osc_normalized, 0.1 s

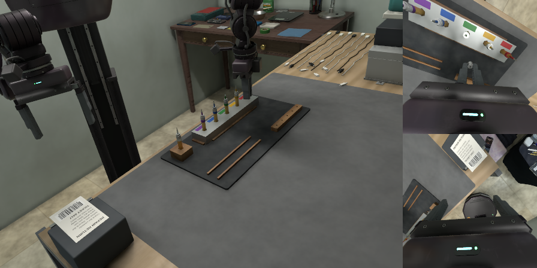R 460 -53 220, 16 7 -99, -16 -98 -10, 110. L 321 450 101, 1 0 -100, -76 65 0, 11. Base. Camera 1133 91 539, -82 20 -54, 31 94 -13

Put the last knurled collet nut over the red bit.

[0.000, 0.000, 0.000, 0.000, 0.000, 0.000, -1.00, -0.120, 0.059, 0.039, 0.001, 0.001, 0.057, 1.00, 0.000, 0.000, 0.000]
